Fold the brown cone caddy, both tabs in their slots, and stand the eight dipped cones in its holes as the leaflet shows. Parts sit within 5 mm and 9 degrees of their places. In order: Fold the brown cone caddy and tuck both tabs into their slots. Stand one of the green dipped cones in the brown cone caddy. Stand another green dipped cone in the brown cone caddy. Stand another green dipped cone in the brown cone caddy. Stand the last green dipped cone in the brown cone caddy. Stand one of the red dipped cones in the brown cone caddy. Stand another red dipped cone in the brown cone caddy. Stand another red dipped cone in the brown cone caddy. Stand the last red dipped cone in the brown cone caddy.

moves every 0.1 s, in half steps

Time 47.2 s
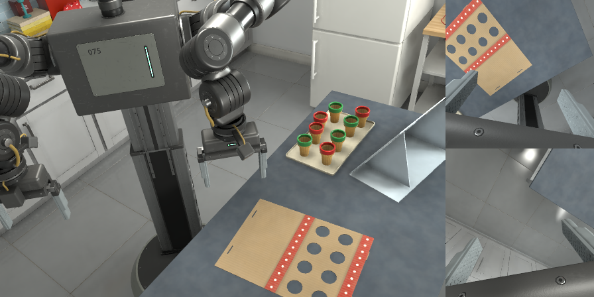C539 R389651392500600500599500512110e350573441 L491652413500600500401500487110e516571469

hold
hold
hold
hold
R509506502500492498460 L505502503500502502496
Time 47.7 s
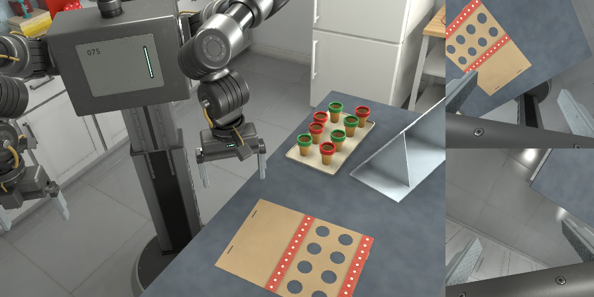C539 R388651392500600500599500512110e350573441 L491652412500600500401500487110e516571469

R517518503501484496460 L507506503498502502500
R527532501503472493460 L511512502499504504500
R539542502502462491460 L513514501499504504500
R550554504501452487460 L517520503497506507500
R559560506501442484460 L522524506496508509500
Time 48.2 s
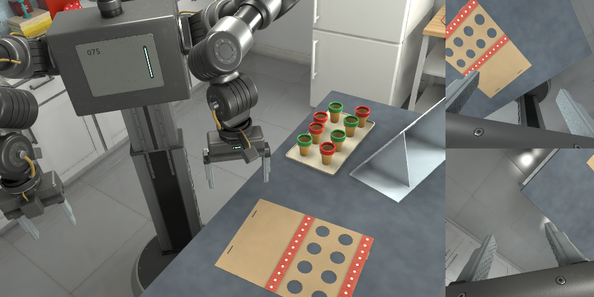C539 R396660392506600502592493539060e351578439 L494655413496600499400496491106e521573470

R561564508498438482460 L526530509496510511500
R559566510496438480468 L531536510494512511500
R557566510492438481500e507534486 L531544512493514514500e562544522
R555564511490438482500 L533548511493516514500e567554525
R554562513488438482500 L533550511491514514500e563552528
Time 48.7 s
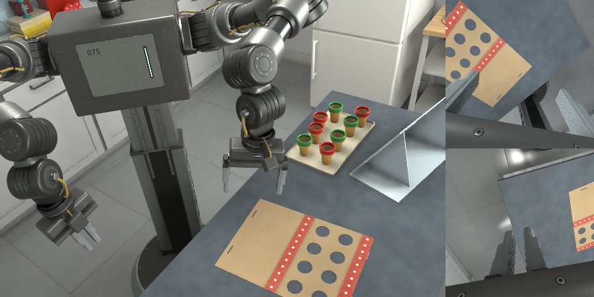C539 R411677394519598505556484582013e354588434 L501665415485599495401485503106e535583475

R551562512488440482500 L535552511491514514500
R550562512486442482500 L533554511491514514500
R546560513484444483500e505554485 L533552509490512512500
R544560515480444484500e505550487 L533554509489512508500
R542558514478446484500e508548490 L532554508489510506500e540552526
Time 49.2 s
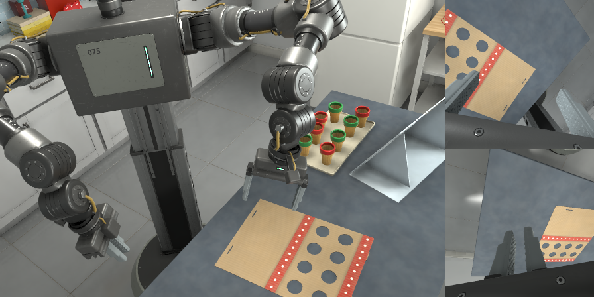C539 R423691397530595506510490599013e357600431 L509678417474596490404476515106e548594482

R544558515477446487500e511548492 L534554507489510506500e536554525
R544556517477448487500 L538554506491508504500
R543556518475448489500e515548495 L540552504492508500500
R539556518473448489500e516544497 L540552504494508499500
R539554520471450490500e518548498 L540552504495508497500
